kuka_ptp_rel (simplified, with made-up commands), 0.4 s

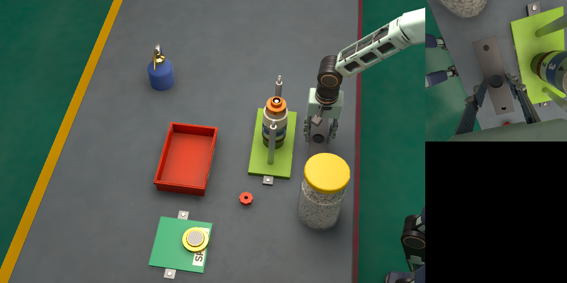R joints 24 33 18 109 -14 41 -96, 491 -75 64, 0 1 -100, 99 14 0, 53. Torso joints 438. Camera 444 967 1416, 21 -56 -80, -95 -30 -4

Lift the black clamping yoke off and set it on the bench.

PTP_REL {A1 -1.16, A2 3.79, A3 -1.48, A4 1.17, A5 -1.81, A6 -4.92, A7 1.52}
GRIP(43.6)
